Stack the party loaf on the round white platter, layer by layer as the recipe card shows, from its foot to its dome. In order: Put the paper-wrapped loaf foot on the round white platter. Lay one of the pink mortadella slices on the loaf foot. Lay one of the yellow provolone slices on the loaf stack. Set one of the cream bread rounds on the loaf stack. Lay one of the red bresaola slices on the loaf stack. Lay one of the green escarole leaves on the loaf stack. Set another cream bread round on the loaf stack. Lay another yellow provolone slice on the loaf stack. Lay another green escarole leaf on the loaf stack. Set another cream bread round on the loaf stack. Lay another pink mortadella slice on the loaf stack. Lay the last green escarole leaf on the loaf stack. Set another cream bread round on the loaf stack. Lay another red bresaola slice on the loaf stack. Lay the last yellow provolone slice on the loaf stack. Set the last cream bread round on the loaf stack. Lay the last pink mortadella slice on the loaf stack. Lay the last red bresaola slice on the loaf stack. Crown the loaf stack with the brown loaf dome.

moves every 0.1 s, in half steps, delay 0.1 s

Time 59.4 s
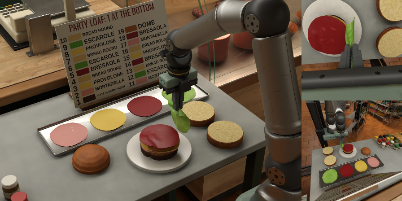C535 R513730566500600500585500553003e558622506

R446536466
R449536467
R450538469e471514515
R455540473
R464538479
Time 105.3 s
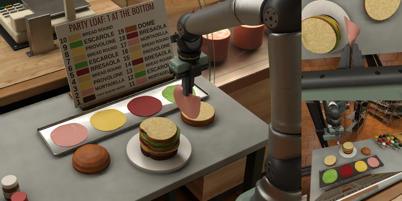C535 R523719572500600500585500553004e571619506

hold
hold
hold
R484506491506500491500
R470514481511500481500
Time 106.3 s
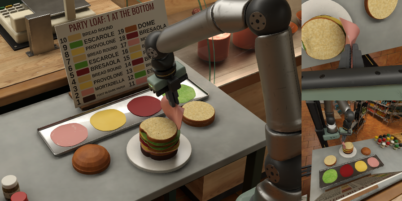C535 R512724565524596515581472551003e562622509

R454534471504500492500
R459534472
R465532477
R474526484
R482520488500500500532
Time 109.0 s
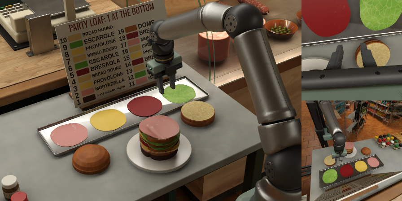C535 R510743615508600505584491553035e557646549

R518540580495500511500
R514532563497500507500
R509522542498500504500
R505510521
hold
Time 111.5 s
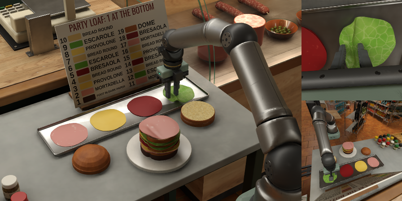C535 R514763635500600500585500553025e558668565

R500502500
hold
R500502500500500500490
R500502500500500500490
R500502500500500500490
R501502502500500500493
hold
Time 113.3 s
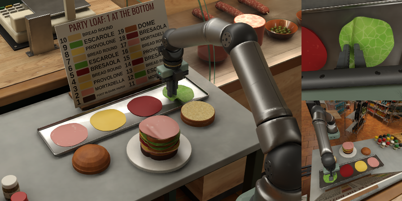C535 R514763635500600500585500553009e558667565

hold
hold
hold
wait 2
R503484501
R504466502
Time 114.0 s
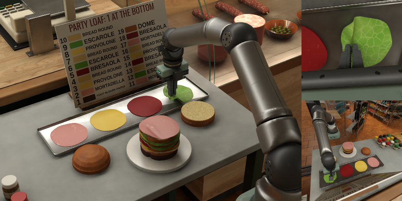C535 R514762635500600500585500553003e558667565

R509444506e515482494
R516428509
R518414505
R513406494
R510422462
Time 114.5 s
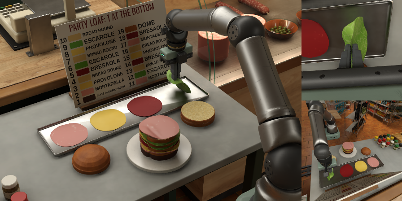C535 R518740636500600501585500553003e562658560

R508444427
R505458407
R503468401
R503472401e522436432
R505470400
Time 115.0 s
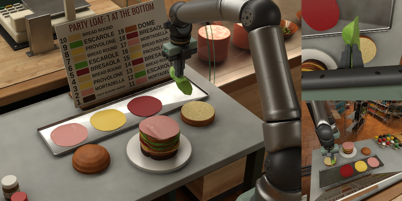C535 R519729614500600501585500553003e566641545

R505470400
R502470400
R503472401
R504472406
R503476418
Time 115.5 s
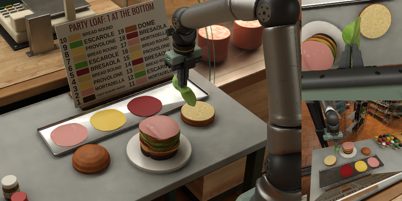C535 R521720584500600501585500553003e571623519

R503480433
R501484448
R500488461
R500494478
hold
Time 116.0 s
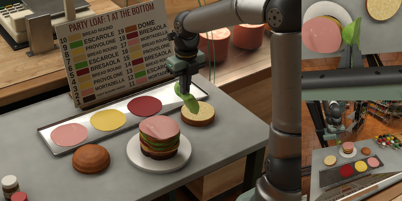C535 R521716571500600501585500553003e573619507

hold
hold
hold
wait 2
R481510489
R463520477
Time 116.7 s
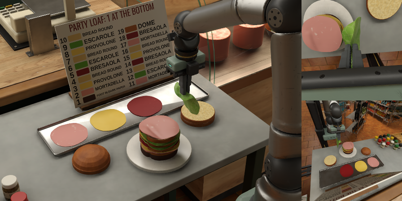C535 R520717570500600500585500553003e572620507

R451528470e489506519
R449530467
R446532466
R445534465
R448538465
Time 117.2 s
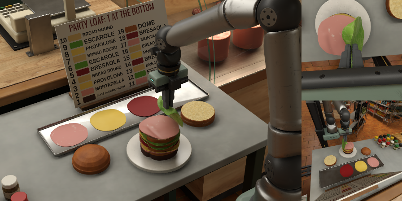C535 R507725562500600500585500553003e569621511

R451540470
R458540473
R465538477
R482534488
R497528499500500500533
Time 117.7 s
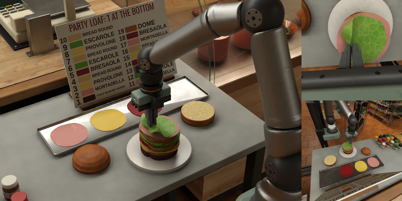C535 R495736554500600500585500553003e561625518

R504514502
hold
R500500500
hold
hold
hold
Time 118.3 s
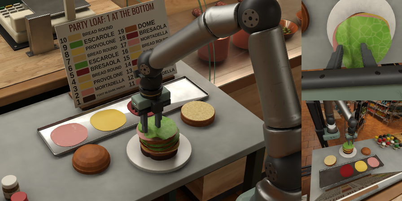C535 R495739555500600500585500553036e559626519

R502476503
R508454512500500500508e522490485
R527460537501500497500e522494497
R544480565503500493500e518500509
R553492578504500492500
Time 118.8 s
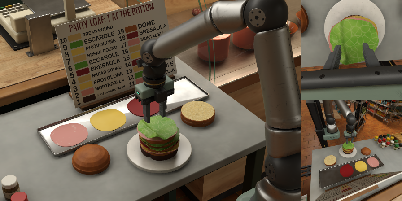C535 R501731563502600502585497553044e563625519

R557500580504500492500
R557508580504500492500
R555518578506500494500
R553530575506500494500
R548542571506500491500e501524548
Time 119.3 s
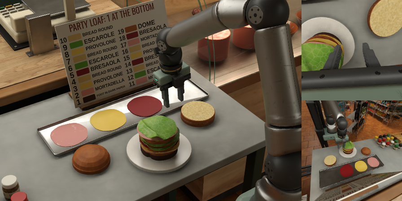C535 R515733583508600505584490553044e565627524

R541552561506500491500
R535556549506500494500
R524546535
R515534522502500496500
R508518512
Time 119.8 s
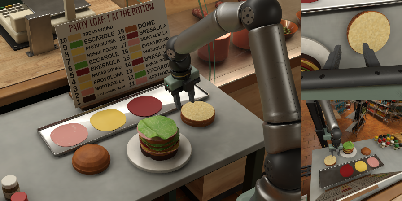C535 R525747597515599509583483552044e564635537

hold
R502500499
hold
R500504500
R501524502
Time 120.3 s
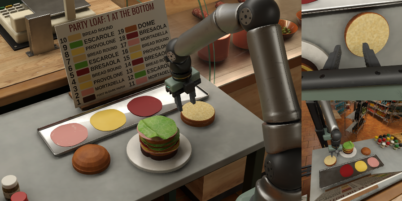C535 R525748597515598509583482552044e563635538

R502544503
R504550502
R504542502501500502491
R505524504
R505510504500500500491
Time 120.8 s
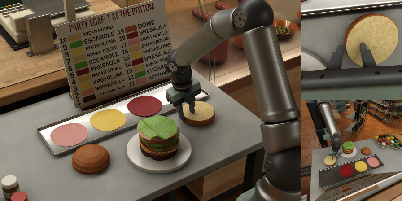C535 R526759598514598509583483552035e561639542

R508502504
R509502506500500500492
R509502506
R509502506500500500494e512502507
R509500506
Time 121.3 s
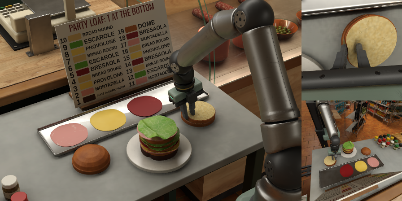C535 R528760599515598509583483552013e562640543

R508500504
R504500502
hold
hold
hold
R501498502500500500497
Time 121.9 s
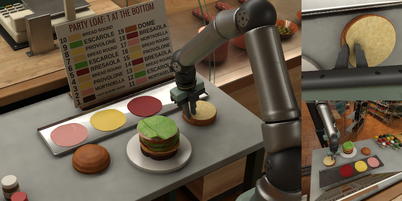C535 R529759600515598509583483552013e563640544

R501496502500500500496
R501486502
R504474502
R508458504
R513444508500500500497
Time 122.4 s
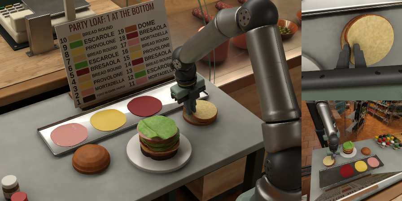C535 R530756601514598510583483552010e564638542

R517430510
R518422509
R514414503
R506410491e520472458
R486420461
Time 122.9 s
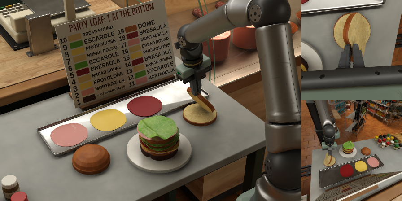C535 R534734602514599510583483552005e571629531

R465432434
R453440420
R454446418
R457452423
R459458429
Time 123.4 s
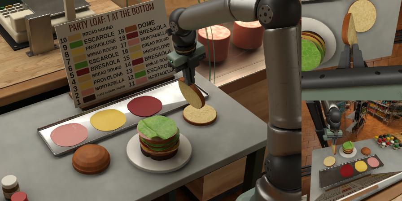C535 R524716583514598510583483552005e570621513

R466466439
R470474448
R475482459
R482490469
R490496482
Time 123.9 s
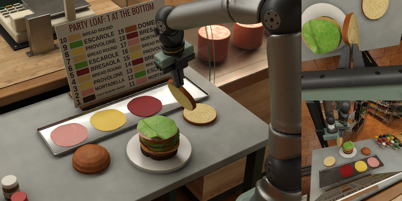C535 R516708569515598510583482552005e570619505

hold
hold
hold
hold
hold
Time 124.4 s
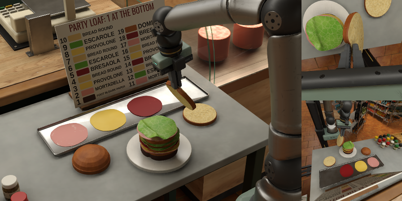C535 R515708567515598510583483552005e569619504

R488510493
R476520485
R465526477e489506519
R459528472
R457530471
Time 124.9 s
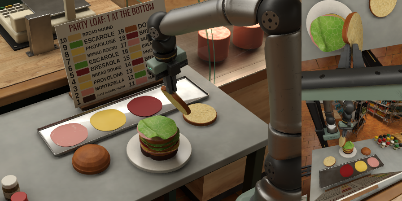C535 R510711564515598510583483552005e568620507

R455534473
R458538473
R462540475
R465544477
R470548481
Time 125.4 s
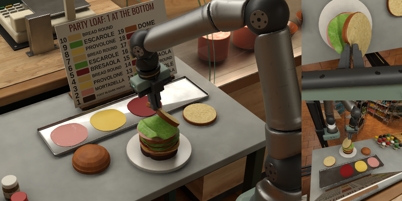C535 R498721556515598510583482552005e561623513

R476550485
R483548490e480516528
R491538494
R496526498500500500539
R498514497
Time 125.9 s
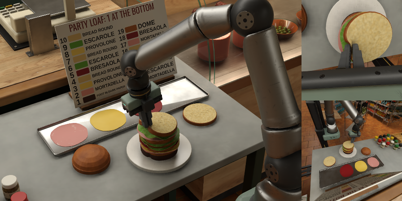C535 R492735553515598510583482552005e554628520

R500504500
hold
hold
R500500500
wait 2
R496482498
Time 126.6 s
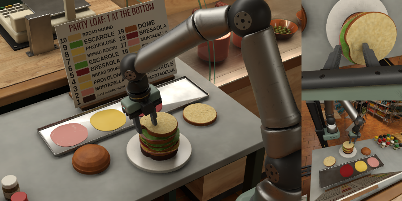C535 R492736553515598510583482552044e554628520

R492460496
R492442503
R493438519498500501497
R498466554498500504496
R506504588496500505500
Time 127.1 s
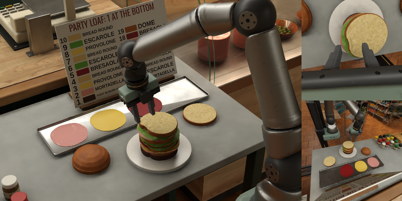C535 R490723555514599509583484553040e556626518

R509530603496500505497e499532566
R508540601496500505500
R508546598497500507500
R508548598497500507500
R507548596497500507500
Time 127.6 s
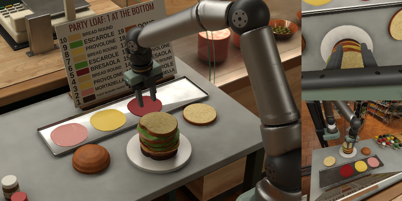C535 R492732580509599505584489553037e556634533

R507548596497500507500
R507548596497500507500
R509546595497500507500e502564567
R507546592499500506500e501568562
R507542585499500506500
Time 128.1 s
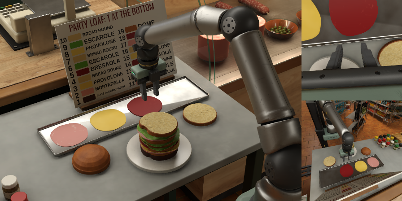C535 R495745607503600501585496553037e554650551

R505532564498500504500
R505522547499500503500
R501512523
R500504507
hold
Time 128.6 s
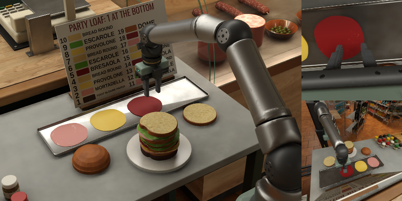C535 R496753623500600500585500553037e553663561

hold
R499518498
R497536499
R498540501
R500534500
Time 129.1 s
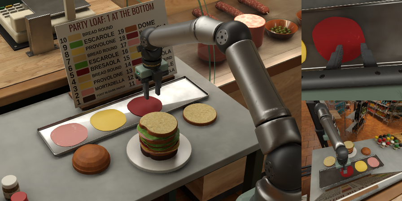C535 R496758623500600500585500553037e552665562

R500528500
R500522500
R500512500
R500506500500500500497
hold
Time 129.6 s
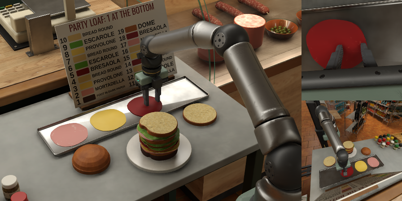C535 R496763623500600500585500553036e552667563

R501506502500500500497
hold
R500506500500500500494
hold
hold
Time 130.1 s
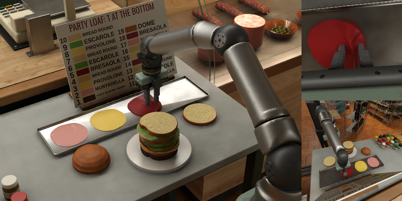C535 R496763623500600500585500553027e552667563

R500504500
R500500500
hold
R500500500500500500490
R500500500500500500490
R500500500500500500490
R500500500500500500494
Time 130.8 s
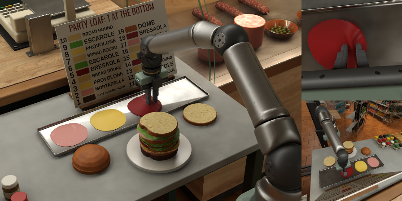C535 R496763623500600500585500553015e552667563

hold
R500500500500500500497
hold
R500500500500500500504
hold
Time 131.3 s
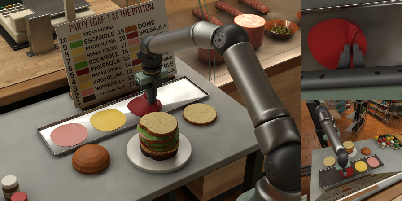C535 R496763623500600500584500553010e552667562

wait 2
R500498500
R500496500
R500496500
R500496500500500500495
R500496500500500500495
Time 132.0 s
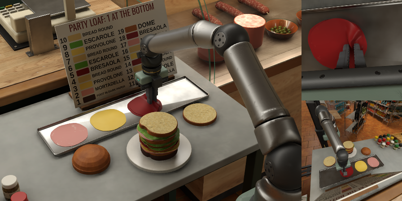C535 R496762623500600500584500553008e552667562

hold
hold
hold
R501500502500500500490
hold
R500500500
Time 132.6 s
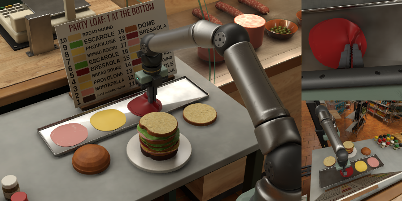C535 R496761623500600500584500554004e552666562

hold
R500496500
R499484498
R496466498
R491444494e505478489
R485426488e504472485
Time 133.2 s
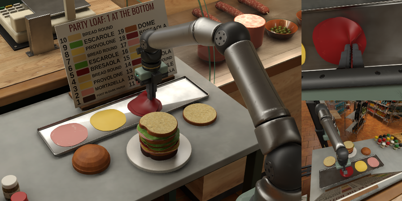C535 R495754623500600500584500554004e553663561

R487410485
R496404476
R517418454
R540440430
R552454419
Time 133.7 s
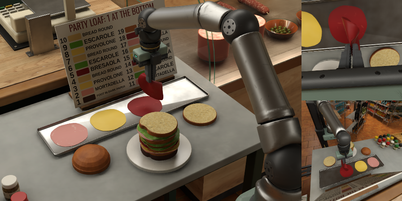C535 R496733614500600501585500553004e555652553

R554460415e553426435
R557462416
R558462415
R555464414
R553466418
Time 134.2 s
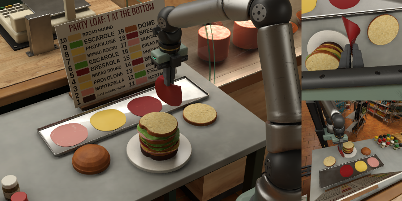C535 R513721588500600501585500553004e571627527

R547470427
R539474440
R530480455
R521484467
R512492482
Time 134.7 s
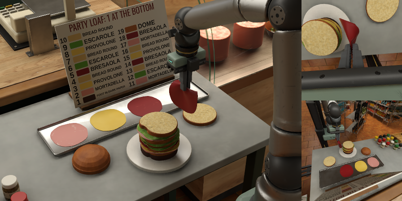C535 R523714573500600501585500553004e575620508

hold
hold
hold
hold
hold
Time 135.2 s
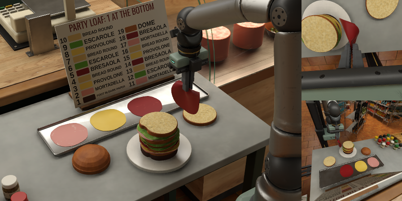C535 R523714572500600500585500553004e575619507

R497502499501500497500
R484508491506500491500
R472514483510500483500
R463518477515500475500e479508519
R460520476516500474500e472512526
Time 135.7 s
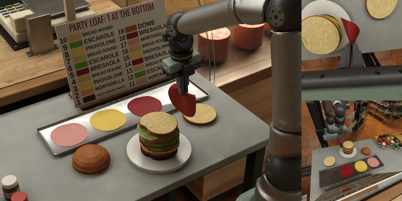C535 R519716570509599506584489553004e573620508

R456522474516500474500e462514530
R454524471516500477500
R453528469510500486500
R455532470504500492500
R460534474
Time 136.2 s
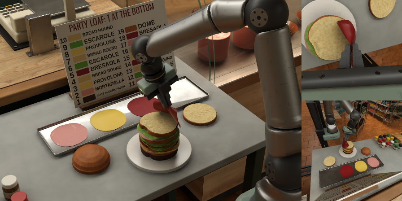C535 R506723562528594518580467550003e563624516

R465532477
R474526484
R481520489500500500532
R484510491
R490500492
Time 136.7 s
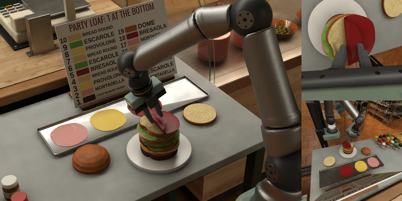C535 R499731557529594519579465550035e555628521

R495498496
hold
hold
R490474500498500501500e507498500
R475454505498500504500
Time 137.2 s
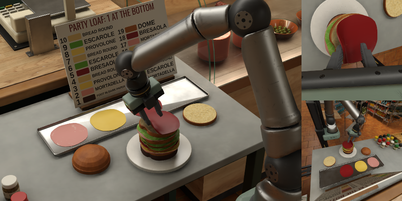C535 R497730556529594518579465550035e554628521

R461476536496500508500
R449510568493500512500
R448536584492500513500e475548570
R448548581490500514500e475556574
R450554580491500516500e473560571
